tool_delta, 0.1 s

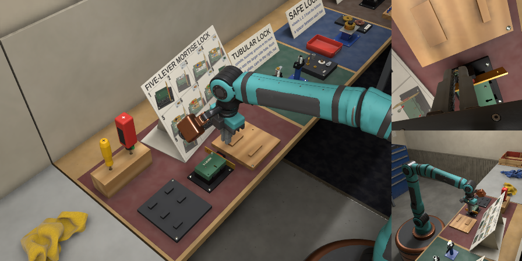R 74 924 893, 0 100 1, 63 0 -78, 8. Base. Camera 1014, -2 70 71, 100 3 0

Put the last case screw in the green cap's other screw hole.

R443525500500499500499 B500500500
